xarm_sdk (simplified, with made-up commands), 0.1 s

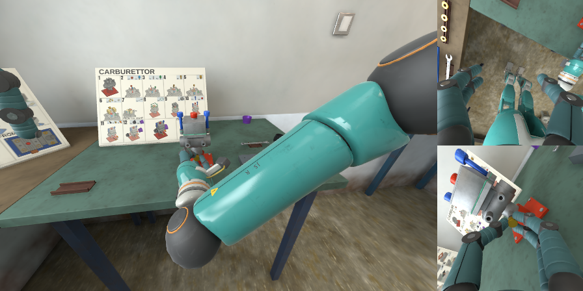R 546 -1 56, 99 0 -14, -12 -59 -80, 5, tips 0 -10 144, 12 12 147, -12 11 147. L 369 238 221, 0 -1 -100, 35 -94 1, 95, tips 0 56 146, 12 -55 147, -12 -56 147. Base. Head -9 29. Camera 198 -14 283, 87 -13 -48, -15 -99 0
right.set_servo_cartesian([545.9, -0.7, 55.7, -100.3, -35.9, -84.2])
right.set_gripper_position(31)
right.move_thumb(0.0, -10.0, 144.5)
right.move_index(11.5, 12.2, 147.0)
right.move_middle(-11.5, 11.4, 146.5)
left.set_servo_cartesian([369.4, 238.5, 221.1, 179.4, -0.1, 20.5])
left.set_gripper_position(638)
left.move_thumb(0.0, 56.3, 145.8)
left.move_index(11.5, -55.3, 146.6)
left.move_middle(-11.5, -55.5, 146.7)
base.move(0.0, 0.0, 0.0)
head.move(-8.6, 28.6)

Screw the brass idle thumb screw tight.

right.set_servo_cartesian([544.8, 0.0, 55.0, -98.5, -8.9, -88.8])
right.set_gripper_position(0)
right.move_thumb(0.0, 3.8, 137.5)
right.move_index(11.5, -2.8, 140.8)
right.move_middle(-11.5, -2.3, 140.6)
left.set_servo_cartesian([369.5, 238.8, 221.1, 179.4, -0.1, 20.6])
left.move_thumb(0.0, 56.4, 145.8)
left.move_index(11.5, -55.2, 146.8)
left.move_middle(-11.5, -55.9, 146.6)
head.move(-8.4, 28.6)
